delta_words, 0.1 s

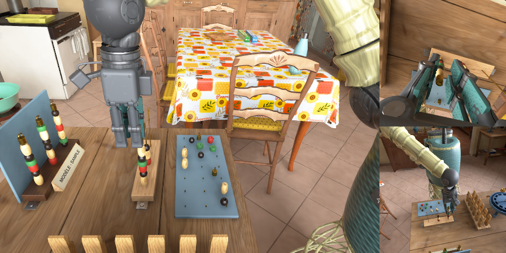R -109 277 395, 0 100 0, -3 0 100, 22. Camera 427, 2 54 84, 100 -4 0

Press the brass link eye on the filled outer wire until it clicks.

R up 7 near 1 tipaway 0
